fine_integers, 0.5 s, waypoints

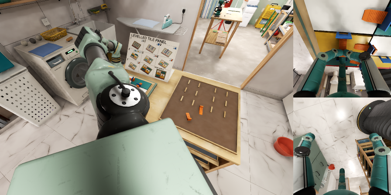R 345 -476 268, 0 0 -100, 0 100 0, 142, tips 0 -82 147, 71 41 147, -71 41 147. L 55 768 65, -14 -14 -98, 97 -23 -11, 3, tips 0 10 145, 7 -1 144, -10 -5 147. Base. Head 71 50. Camera 48 74 644, 21 61 -76, 95 -33 0
34459,-47569,26766,2,-31400,-8,14210,0,-8183,14668,7071,4081,14674,-7072,4081,14673,5499,76770,6493,24307,19382,-3106,294,0,990,14469,672,-94,14410,-1041,-539,14666,0,0,0,12387,8698

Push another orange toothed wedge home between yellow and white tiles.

34473,-47563,26765,1,-31393,-7,14210,0,-8180,14669,7068,4079,14675,-7068,4079,14675,6865,78116,5605,24524,19536,-1413,0,0,183,14070,-510,-82,13819,291,526,13764,-2,-1,-2,12376,8698
